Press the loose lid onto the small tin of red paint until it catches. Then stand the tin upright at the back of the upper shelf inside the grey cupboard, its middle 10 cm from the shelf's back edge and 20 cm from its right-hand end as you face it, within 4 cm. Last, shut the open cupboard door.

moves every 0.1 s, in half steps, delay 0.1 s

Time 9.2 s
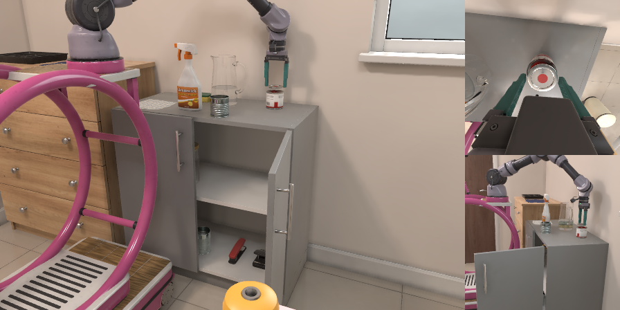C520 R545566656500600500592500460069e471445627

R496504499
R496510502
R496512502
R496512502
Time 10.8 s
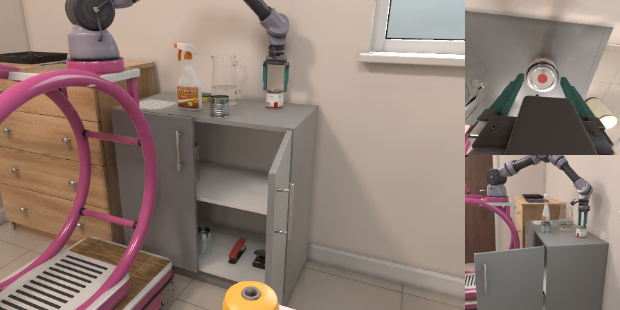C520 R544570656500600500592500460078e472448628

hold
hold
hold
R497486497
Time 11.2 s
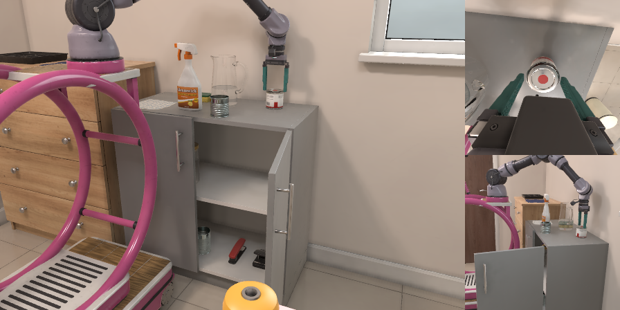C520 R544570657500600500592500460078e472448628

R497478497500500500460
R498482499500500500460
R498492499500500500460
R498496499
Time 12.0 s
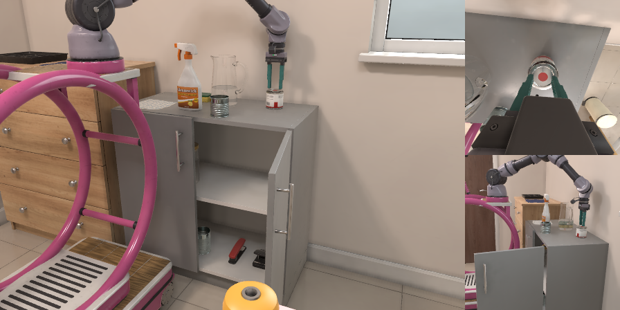C520 R544568657500600500592500460038e471447628

hold
hold
hold
R498502499
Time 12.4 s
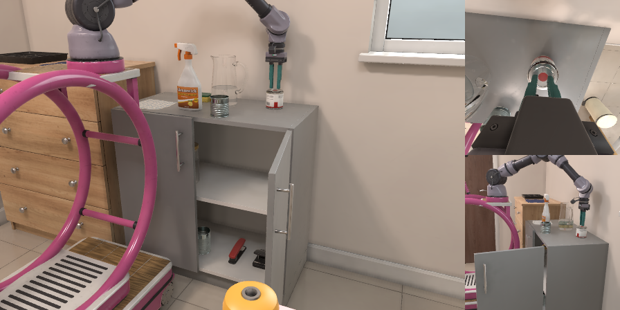C520 R544568657500600500592500460020e471447628

R498510499
R498514499
R497512500
R496518499
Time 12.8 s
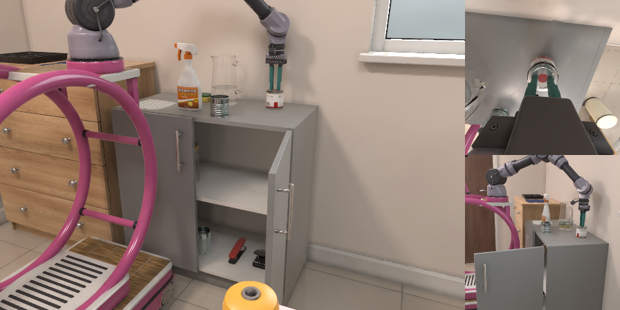C520 R544569657500600500592500460020e472448628

R496522499
R496526499
R496528499
hold
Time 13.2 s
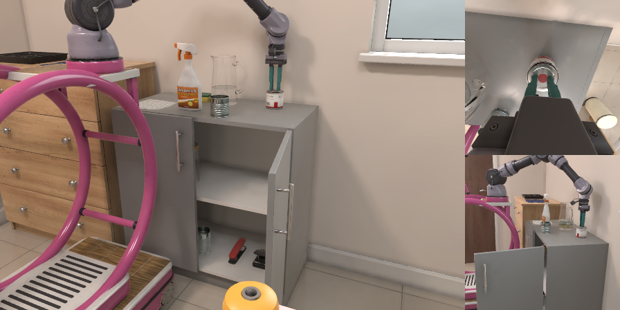C520 R544570656500600500592500460020e472448628

hold
hold
hold
hold
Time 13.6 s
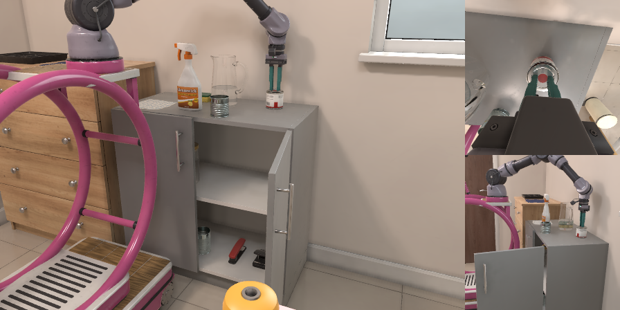C520 R544570656500600500592500460020e472448628

hold
hold
hold
hold
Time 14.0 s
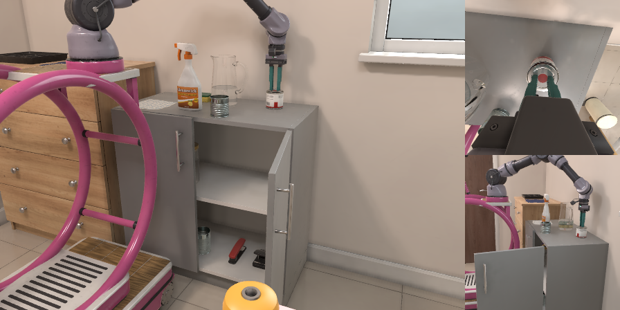C520 R544570656500600500592500460020e472448628

hold
hold
hold
hold
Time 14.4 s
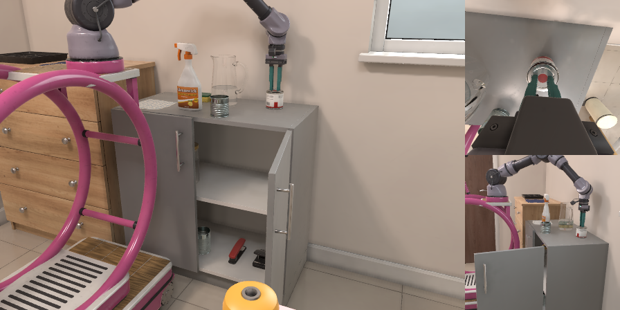C520 R544570656500600500592500460020e472448628

hold
hold
hold
hold
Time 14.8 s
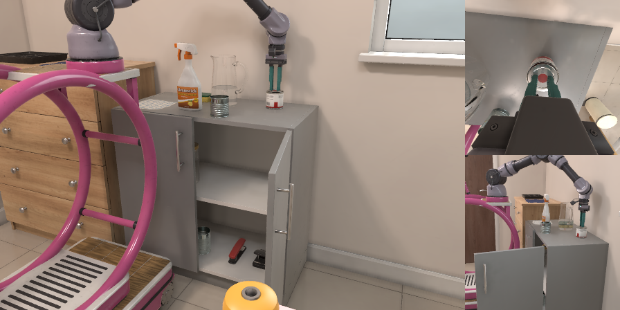C520 R544570656500600500592500460020e472448628

hold
hold
hold
hold
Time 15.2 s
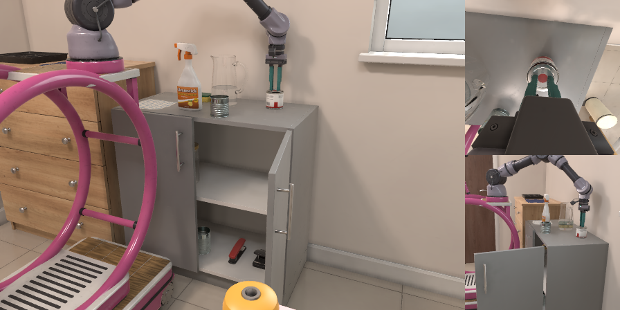C520 R544570656500600500592500460020e472448628

hold
hold
hold
hold
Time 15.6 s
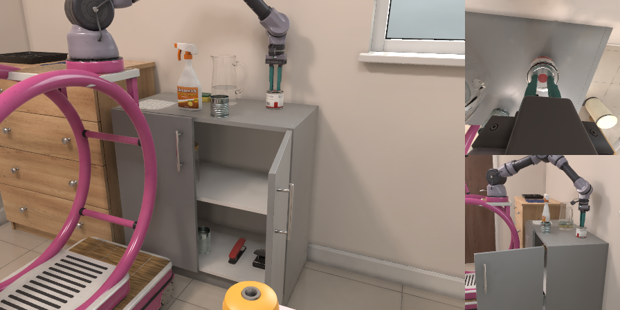C520 R544570656500600500592500460020e472448628

hold
hold
hold
hold
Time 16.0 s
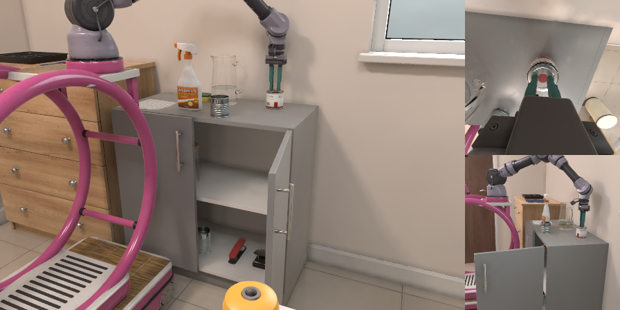C520 R544570656500600500592500460020e472448628

hold
hold
hold
hold
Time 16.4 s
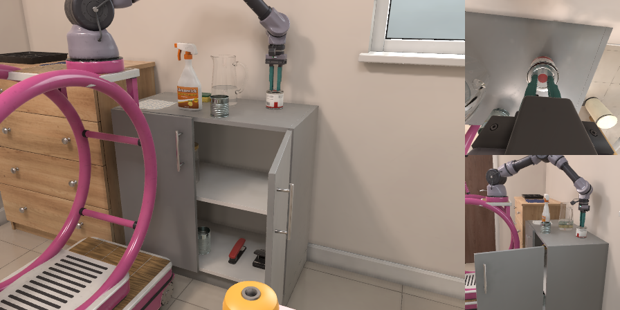C520 R544570656500600500592500460020e472448628

hold
hold
hold
hold
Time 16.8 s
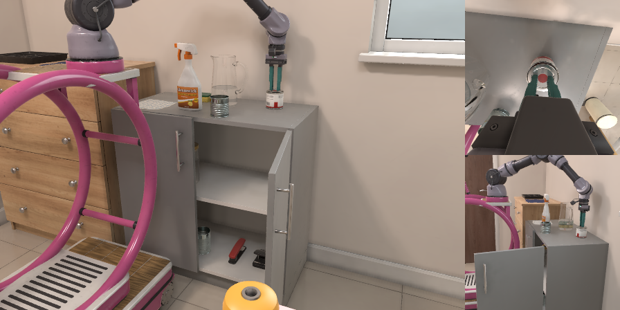C520 R544570656500600500592500460020e472448628

hold
hold
R497514500
R496500499501500498540
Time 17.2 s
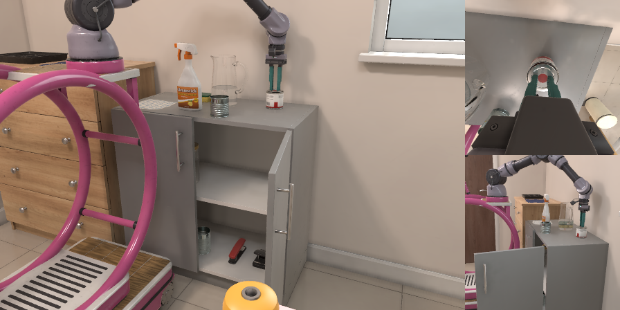C520 R544570656500600500592500460020e472448628

R496484499505502494540
R494470498512506489540
R493472499519510484540
R491490498524514481540
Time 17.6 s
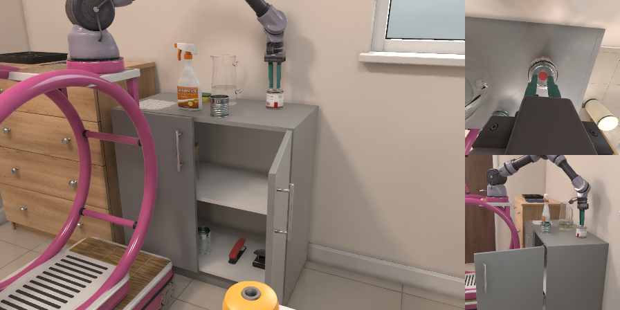C520 R544566656507599508590497456050e469440624

R491500498528514479530
R493500496528514479500
R493500496527514478500
R493500496527514478500
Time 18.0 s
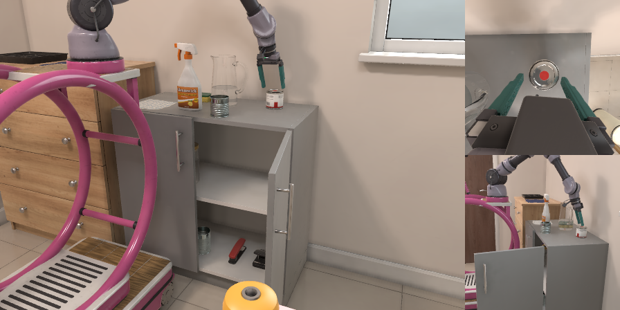C520 R542567656524594526583494445080e471433611

R491498495527514478500
R492498494525514480500
R493498496525514480500
R494496495527514478500e551556360
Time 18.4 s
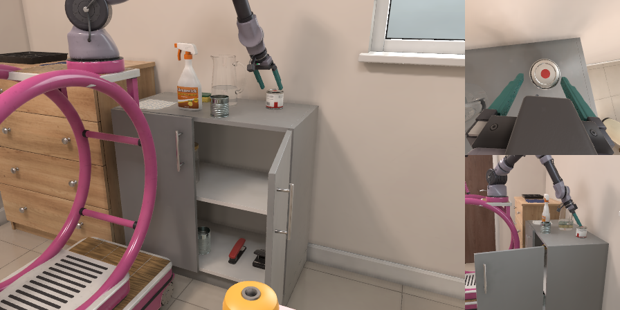C520 R541568655541583539576493435080e480435587

R494494495528514477500e549572363
R495494493528514477500e539582381
R493496496528514477500
R491496495527514478500
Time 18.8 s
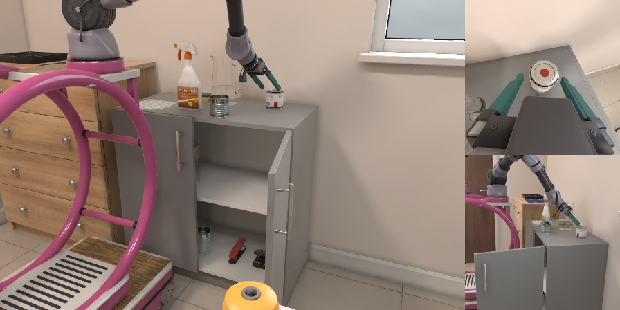C520 R540567654558566548567495426080e489451562

R491494495525512480500
R494494495523510483500
R494496495517508486500e509568455
R495498496511506491500e506550471
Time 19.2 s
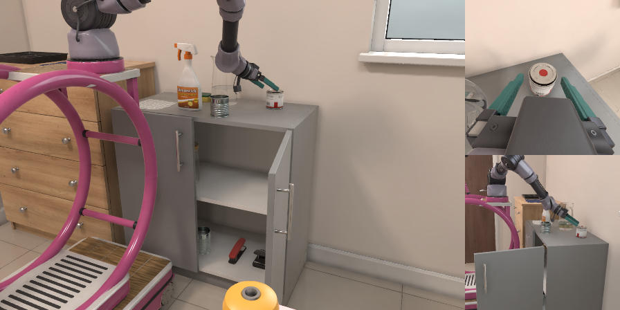C520 R539567653569551552561499421080e491463553

hold
R497498500501500498500
hold
hold
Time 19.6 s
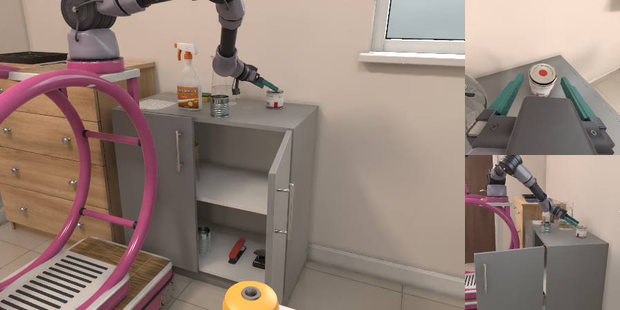C520 R539567652571547552559500419080e492470549

hold
hold
hold
hold
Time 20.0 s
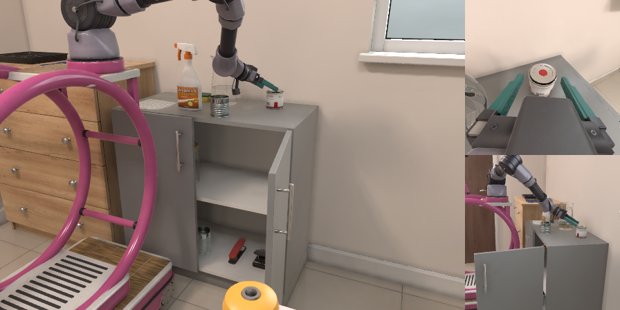C520 R539567652571547552559500420080e492470549

hold
hold
hold
hold
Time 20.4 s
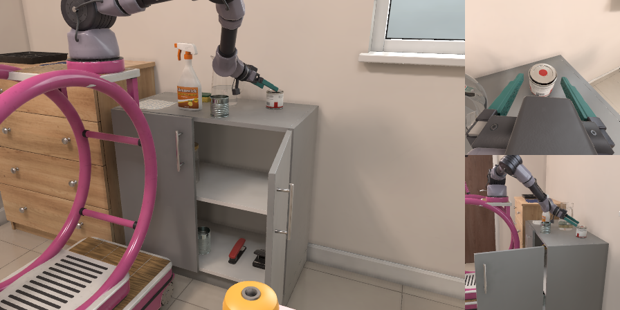C520 R539567652571547552559500420080e492470549

hold
hold
R505504504
R513514509
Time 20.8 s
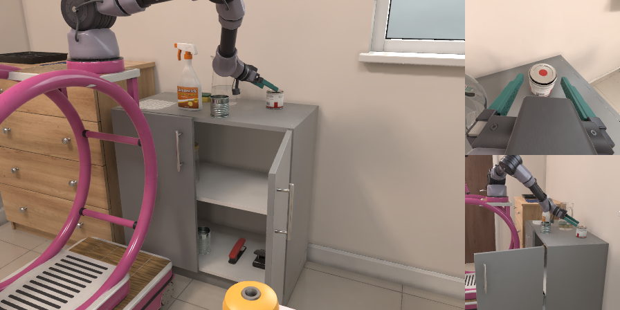C520 R539567652571547552559500420080e492470549

R521524515
R528530519
R524526518
R517516511
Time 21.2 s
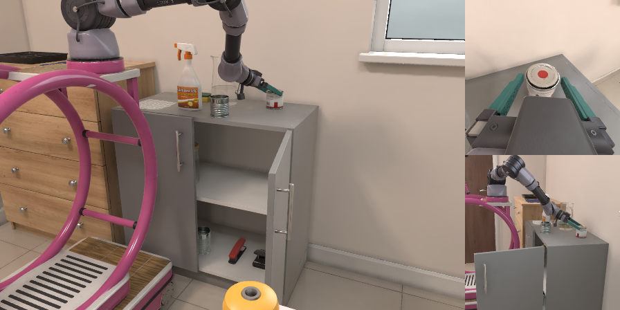C520 R545574657571547552559500420080e494476554

R506506505
hold
hold
R498496499500500500460
